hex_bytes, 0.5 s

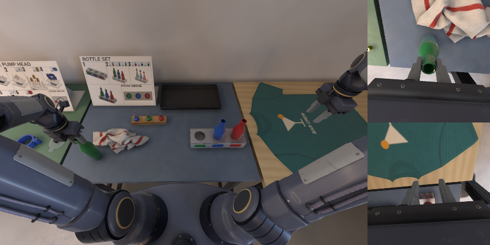R 528 461 358, 0 100 0, 0 0 -100, 42. L -455 560 292, -1 100 0, 100 1 1, 27. Base. Head 0 55. Camera 733, 0 82 57, 100 0 0

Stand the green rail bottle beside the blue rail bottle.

8008047FE8008008009F3809855434800800800FFF800800800800800
